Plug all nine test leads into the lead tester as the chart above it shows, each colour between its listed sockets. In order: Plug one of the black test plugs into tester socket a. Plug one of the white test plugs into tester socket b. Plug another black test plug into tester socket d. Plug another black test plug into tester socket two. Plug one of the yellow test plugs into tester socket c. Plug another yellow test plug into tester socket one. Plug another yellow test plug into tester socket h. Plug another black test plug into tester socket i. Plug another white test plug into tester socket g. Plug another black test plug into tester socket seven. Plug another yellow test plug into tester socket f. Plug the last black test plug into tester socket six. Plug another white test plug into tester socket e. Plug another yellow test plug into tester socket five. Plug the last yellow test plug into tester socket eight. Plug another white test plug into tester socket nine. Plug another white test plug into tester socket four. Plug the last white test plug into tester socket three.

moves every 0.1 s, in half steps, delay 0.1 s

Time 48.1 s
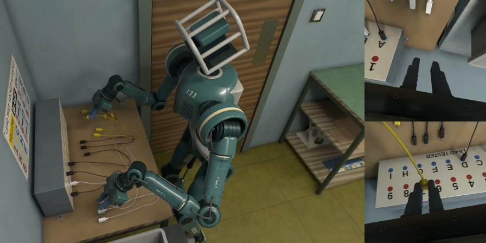C545 R410745489439574473542501409012e487756537 L443755386437574479532500405022e543743377

R513536400498506501500
R509546404500504500500
R505556406500504500500
R504560409498506501500
R505562411498506501500
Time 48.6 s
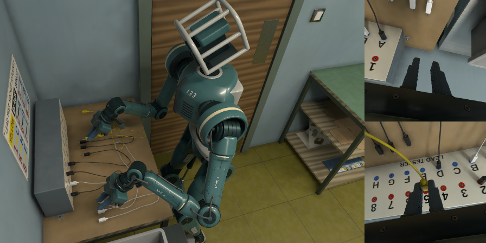C545 R413756463438574476537501407012e490756522 L442755386437574479532500405022e543743377

R503562411500504500500
R494562416500504500500e484484463
R485562425500504500500e473480469
R471558450e474482475
R462548472
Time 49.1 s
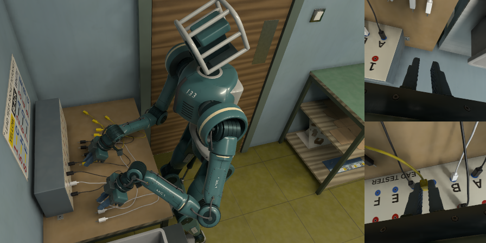C545 R411772441436574479532501405012e487752511 L442755386437574479532500405022e543743377

R471528490
hold
hold
hold
hold
